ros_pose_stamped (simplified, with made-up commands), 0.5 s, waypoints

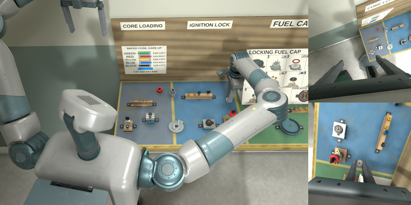R 672 -472 85, 0 0 -100, 97 26 0, 20. L 560 173 500, 0 0 -100, 0 -100 0, 128. Base. Camera -317 -287 1133, 64 14 -75, 19 -98 -2
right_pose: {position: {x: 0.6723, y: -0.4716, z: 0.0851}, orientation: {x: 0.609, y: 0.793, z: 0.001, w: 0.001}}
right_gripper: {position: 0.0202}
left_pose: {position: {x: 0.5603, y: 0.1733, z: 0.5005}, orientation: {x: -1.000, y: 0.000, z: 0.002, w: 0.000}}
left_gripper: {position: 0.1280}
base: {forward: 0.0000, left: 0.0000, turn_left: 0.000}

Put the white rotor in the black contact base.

right_pose: {position: {x: 0.5952, y: -0.4223, z: 0.1529}, orientation: {x: 0.553, y: 0.833, z: -0.001, w: -0.002}}
right_gripper: {position: 0.0000}
left_pose: {position: {x: 0.5600, y: 0.1739, z: 0.5006}, orientation: {x: -1.000, y: 0.000, z: 0.002, w: 0.000}}
base: {forward: -0.0003, left: 0.0001, turn_left: 0.000}
